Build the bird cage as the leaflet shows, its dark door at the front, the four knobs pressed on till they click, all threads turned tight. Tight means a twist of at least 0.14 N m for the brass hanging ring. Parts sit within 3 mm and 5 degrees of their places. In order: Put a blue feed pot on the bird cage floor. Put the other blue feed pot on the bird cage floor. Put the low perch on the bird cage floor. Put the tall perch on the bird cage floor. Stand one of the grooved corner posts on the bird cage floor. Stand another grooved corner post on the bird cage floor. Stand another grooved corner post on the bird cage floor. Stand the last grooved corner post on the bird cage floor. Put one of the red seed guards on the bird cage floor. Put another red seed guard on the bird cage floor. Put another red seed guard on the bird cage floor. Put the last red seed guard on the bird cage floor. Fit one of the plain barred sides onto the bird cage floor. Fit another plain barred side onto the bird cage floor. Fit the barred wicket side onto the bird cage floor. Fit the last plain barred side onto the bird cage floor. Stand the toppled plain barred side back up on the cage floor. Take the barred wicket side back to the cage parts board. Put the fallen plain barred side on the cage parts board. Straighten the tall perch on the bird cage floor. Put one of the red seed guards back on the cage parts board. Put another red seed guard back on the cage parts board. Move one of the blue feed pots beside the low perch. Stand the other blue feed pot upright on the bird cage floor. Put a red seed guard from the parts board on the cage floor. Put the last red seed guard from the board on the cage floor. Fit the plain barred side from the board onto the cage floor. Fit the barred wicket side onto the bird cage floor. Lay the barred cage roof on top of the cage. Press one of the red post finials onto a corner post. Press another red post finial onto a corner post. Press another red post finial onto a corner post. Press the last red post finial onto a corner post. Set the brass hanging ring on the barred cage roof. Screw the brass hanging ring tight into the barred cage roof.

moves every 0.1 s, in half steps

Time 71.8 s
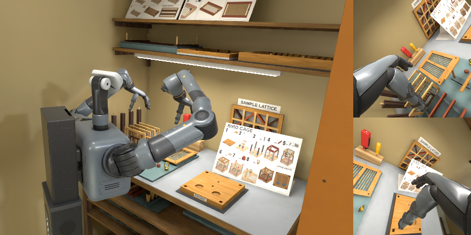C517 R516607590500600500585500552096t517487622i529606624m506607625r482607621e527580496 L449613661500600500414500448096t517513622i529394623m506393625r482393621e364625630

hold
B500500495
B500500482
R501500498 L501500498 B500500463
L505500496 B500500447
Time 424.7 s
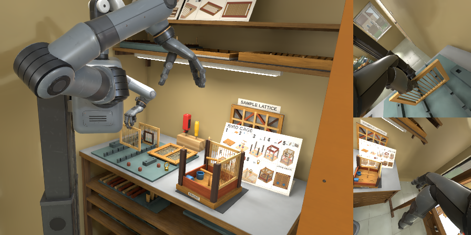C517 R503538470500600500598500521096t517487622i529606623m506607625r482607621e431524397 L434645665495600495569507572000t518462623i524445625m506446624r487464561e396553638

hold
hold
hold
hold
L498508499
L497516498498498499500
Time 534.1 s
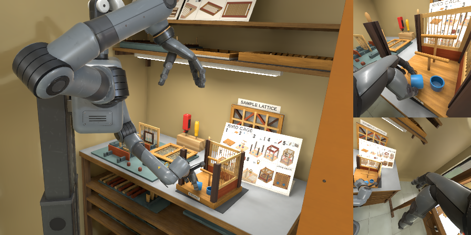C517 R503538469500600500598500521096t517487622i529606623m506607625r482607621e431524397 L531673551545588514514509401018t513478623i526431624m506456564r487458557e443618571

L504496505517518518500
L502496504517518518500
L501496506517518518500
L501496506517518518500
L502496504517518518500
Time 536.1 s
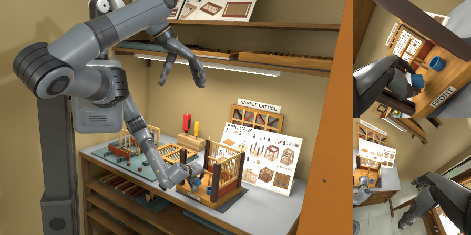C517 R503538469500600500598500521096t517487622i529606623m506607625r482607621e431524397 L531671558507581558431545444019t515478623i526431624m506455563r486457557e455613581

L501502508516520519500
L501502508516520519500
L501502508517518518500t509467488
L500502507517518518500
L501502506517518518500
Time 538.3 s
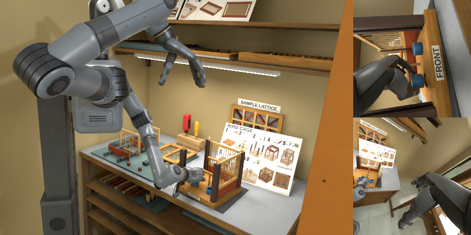C517 R503538469500600500598500521096t517487622i529606623m506607625r482607621e431524397 L531674564508554584402518498019t517478623i526430625m506455563r486457557e460609590

L500510500
L500510500
L500510500
hold
L500502500
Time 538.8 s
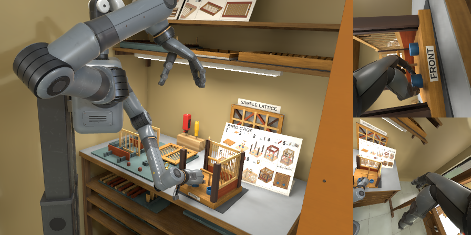C517 R503538469500600500598500521096t517487622i529606623m506607625r482607621e431524397 L531677564508554584402518498019t517478623i526430625m506455563r486457557e460609589

hold
hold
hold
L500502500
L499502502
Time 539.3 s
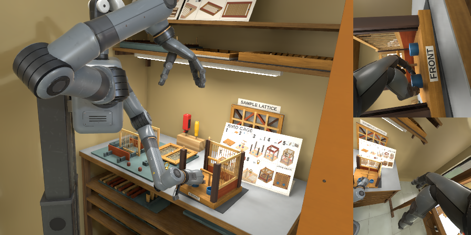C517 R503538469500600500598500521096t517487622i529606623m506607625r482607621e431524397 L531677564509554584402518498019t517478623i526431624m506455563r486457557e460609589

L500502503
L500502503
L499502502
L497502500
L498502499
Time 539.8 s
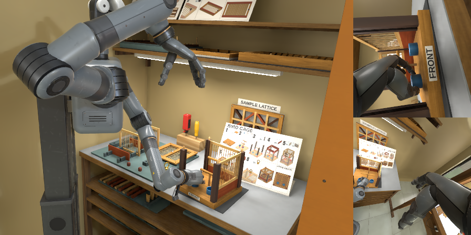C517 R503538469500600500598500521096t517487622i529606623m506607625r482607621e431524397 L531677564509554584402518498019t517478623i526430625m506455563r486457557e460609589

L501502498
L503502500
L503502502
L502502504
L500506503
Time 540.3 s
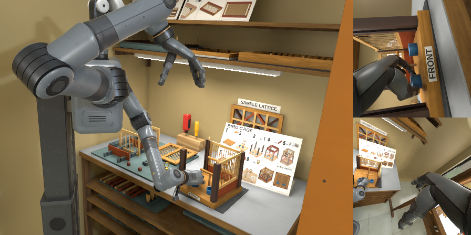C517 R503538469500600500598500521096t517487622i529606623m506607625r482607621e431524397 L531677564509554584402518498019t516478623i526431624m506455563r486457557e460609588

L500508503
L500508503
hold
hold
L499502504
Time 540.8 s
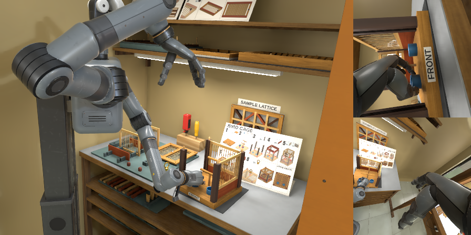C517 R503538469500600500598500521096t517487622i529606623m506607625r482607621e431524397 L531678564509554584402519498018t515478623i526431624m506455563r486457557e460610588

L499496504
L500494503
L500492503
L500494500
hold
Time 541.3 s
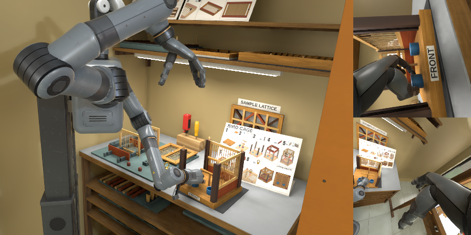C517 R503538470500600500598500521096t517487622i529606623m506607625r482607621e431524397 L531676564509554583402518498019t516478623i526430625m506455563r486457557e460609589

hold
L500498500
hold
hold
hold
L500504500
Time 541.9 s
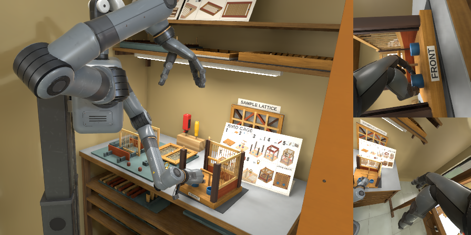C517 R503538469500600500598500521096t517487622i529606623m506607625r482607621e431524397 L531676564509554584402518498019t516478623i526430625m506455563r486457557e460609589

L500508500
L499506502
hold
L497502500
hold
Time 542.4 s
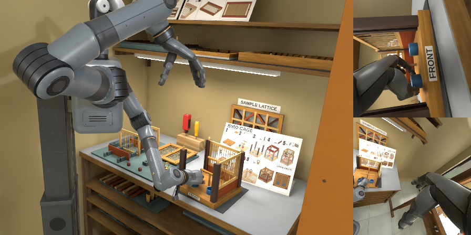C517 R503538469500600500598500521096t517487622i529606623m506607625r482607621e431524397 L531677564509554584402518498019t516478623i526430625m506455563r486457557e459609589

L500502497
L502500497
L503500500
L503500502
L500500503
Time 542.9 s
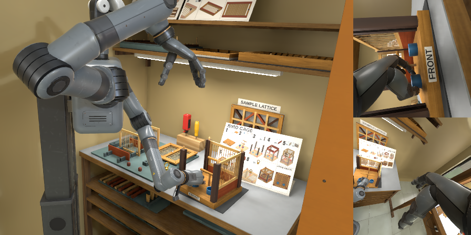C517 R503538469500600500598500521096t517487622i529606623m506607625r482607621e431524397 L531677564508554584402518498019t516478623i526431625m506455563r486457557e460610588

L498500503
L499504502
L498508499
hold
hold
L500504500
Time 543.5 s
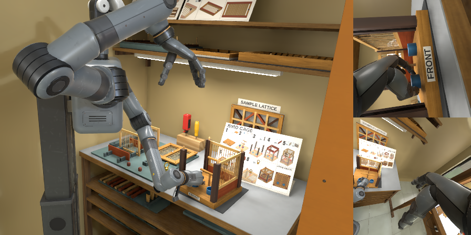C517 R503538469500600500598500521096t517487622i529606623m506607625r482607621e431524397 L531678564509554584402519498018t515478623i526430624m506455563r486457557e459610588

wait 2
Lt506475493i498524492
Lt502491498i499509498
Lt500501500i500499500
Lt500501500i500499500
Lt500501500i500499500
Lt501502500i500498500
Lt501506500i500495500m500500502r500501502
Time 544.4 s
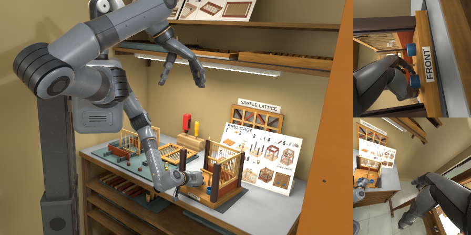C517 R503538469500600500598500521096t517487622i529606623m506607625r482607621e431524397 L531679564509554584402518498023t515481623i526428625m506455563r486457557e459610588

Lt502507500i501493500m500501506r500501505
Lt501504500i500496500m500502507r500502506
Li500499500m500501507r500502506
Lt501499500m500500505r500501505
Lm500499504
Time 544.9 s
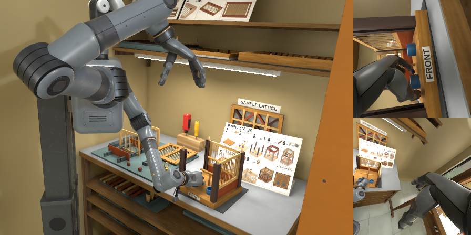C517 R503538469500600500598500521096t517487622i529606623m506607625r482607621e431524397 L531679564509554584402518498030t516486623i526422625m506457572r487460564e459610588

Lt500499501r500500502
hold
L500498500
L500490497
L499480492e508492506
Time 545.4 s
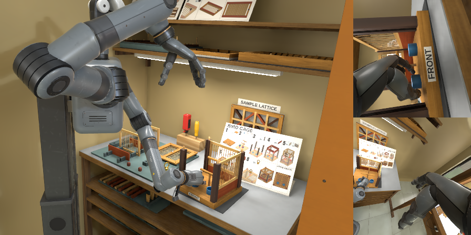C517 R503538469500600500598500521096t517487622i529606623m506607625r482607621e431524397 L531677564509554584402518498029t516485624i526423625m506456574r487460566e459610588

L498476489
L500474490
L498476489
L492476484498498499500
L477472473491494498500
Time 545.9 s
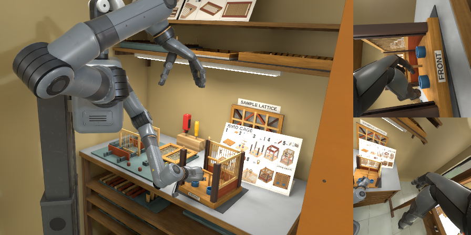C517 R503538469500600500598500521096t517487622i529606623m506607625r482607621e431524397 L529670560508556583402519497029t516485624i526423625m506456574r487460566e460608589

L463466463486492499500
L453460455478490499500
L449456452474486498500
L447452453472486497500
L448452456471486496500e456524489
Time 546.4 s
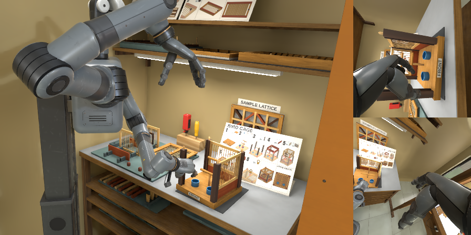C517 R503538469500600500598500521096t517487622i529606623m506607625r482607621e431524397 L516659547501574568403518482029t516485624i526423625m506456574r487460566e454612590

L450454463474486495500e438530479
L452458467476486495500e431530472
L461466476482488494500e439524472
L474478485488492496500e454516478
L489490492e475508487
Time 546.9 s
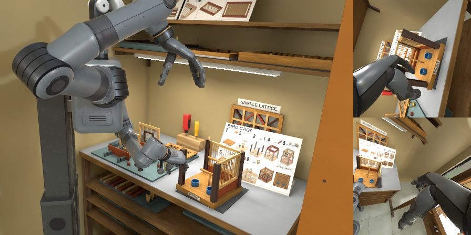C517 R503538469500600500598500521096t517487622i529606623m506607625r482607621e431524397 L505650539498585552407517469029t516485624i526423625m506456574r487460566e438618584

L498498496498500499500
hold
hold
L499500502
hold
